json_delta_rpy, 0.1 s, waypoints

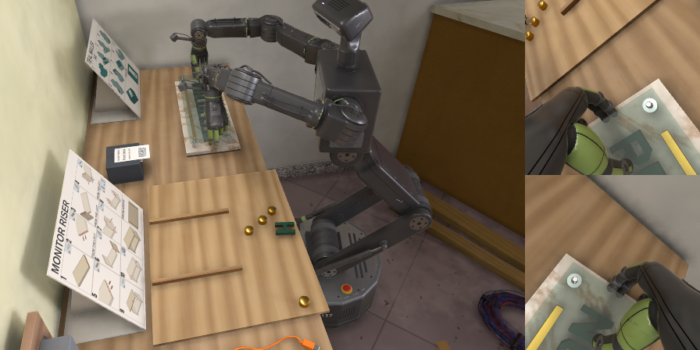R 579 -466 60, -5 34 -94, 23 -91 -35, 60, tips 15 9 124, 24 84 125, 6 84 125, -10 40 66, -21 39 60. L 474 -32 58, 11 -32 -94, 24 -91 34, 60, tips 15 -9 125, 24 -84 125, 6 -84 125, -10 -40 66, -21 -39 59. Base. Camera 285 1281 984, 0 -76 -65, -100 -1 1

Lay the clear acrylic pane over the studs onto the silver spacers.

{"right": {"position": {"x": 0.3, "y": 1.9, "z": 0.3}, "rotation": {"roll": 0.6, "pitch": -0.3, "yaw": -0.2}, "grip": 0.47, "thumb": {"thumb_x": 0.1, "thumb_y": 0.5, "thumb_z": 0.0}, "index": {"index_x": -1.1, "index_y": -8.8, "index_z": -0.6}, "middle": {"middle_x": -0.2, "middle_y": -5.2, "middle_z": -1.0}, "ring": {"ring_x": -0.1, "ring_y": 0.0, "ring_z": -0.3}, "little": {"little_x": 0.2, "little_y": 0.0, "little_z": 0.1}}, "left": {"position": {"x": 0.2, "y": -1.1, "z": 0.9}, "rotation": {"roll": 0.0, "pitch": -0.1, "yaw": -0.8}, "grip": 0.48, "thumb": {"thumb_x": 0.1, "thumb_y": -0.3, "thumb_z": 0.0}, "index": {"index_x": -0.2, "index_y": 8.9, "index_z": 0.2}, "middle": {"middle_x": -0.3, "middle_y": 5.0, "middle_z": -0.6}, "ring": {"ring_x": -0.1, "ring_y": 0.1, "ring_z": 0.0}, "little": {"little_x": 0.4, "little_y": -0.1, "little_z": 0.0}}, "base": {"forward": -0.1, "left": 0.5, "turn_left": 0.0}}
